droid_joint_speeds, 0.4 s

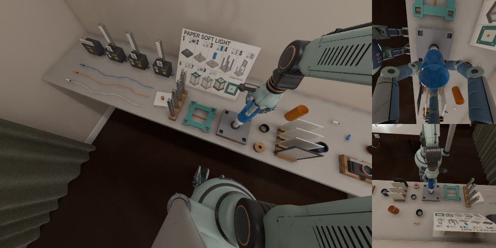R joints -10 3 121 -3 48 37, 361 62 233, 1 -1 -100, 91 -41 1, 53, tips 0 -35 146, 30 17 146, -29 17 146. Torso joints 278. Base. Camera 24 231 702, 34 13 -93, 37 -93 0

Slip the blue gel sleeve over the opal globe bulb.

[0.00, 0.03, 0.02, 0.00, -0.05, 0.01, 0.73, 0.000, 0.000, 0.000, 0.000, 0.000, 0.000, 0.000, 0.000, 0.000, 0.000, 0.000, 0.000, 0.000]
